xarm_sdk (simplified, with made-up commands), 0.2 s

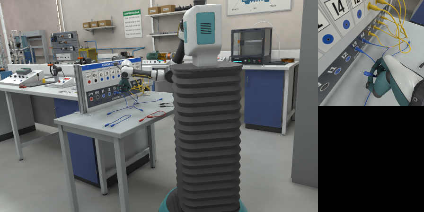R 490 -439 895, 56 5 -83, -45 -83 -35, 1, tips 18 35 106, 19 56 108, 6 45 63, -10 43 56, -22 42 50. Base. Camera 321 1454 1256, -6 -97 -25, -100 7 -6
arm.set_servo_cartesian([489.9, -439.4, 894.6, -157.4, -26.0, -38.7])
arm.set_gripper_position(7)
arm.move_thumb(18.0, 34.7, 105.9)
arm.move_index(18.6, 56.4, 107.5)
arm.move_middle(6.5, 44.7, 62.8)
arm.move_ring(-10.0, 43.3, 55.6)
arm.move_little(-22.1, 42.4, 50.4)
base.move(0.0, 0.0, 0.0)

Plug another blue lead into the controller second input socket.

arm.set_servo_cartesian([503.8, -461.2, 871.8, -163.5, -23.4, -43.6])
arm.set_gripper_position(2)
arm.move_thumb(18.5, 39.7, 103.8)
arm.move_index(19.6, 51.4, 105.4)
arm.move_middle(6.5, 44.7, 62.7)
arm.move_ring(-10.1, 43.5, 55.6)
arm.move_little(-21.7, 42.4, 50.3)
base.move(0.0, 0.2, 0.0)
